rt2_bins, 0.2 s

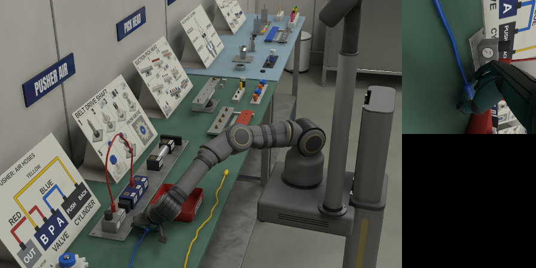R 491 350 2, 4 -55 -83, 100 6 0, 10, tips 14 23 91, 15 56 92, 5 36 62. Camera -166 1662 1058, 30 -84 -44, -94 -33 -2

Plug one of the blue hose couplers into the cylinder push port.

0 128 128 128 128 128 128 234 128 128 128 128 125 128 128 128 128
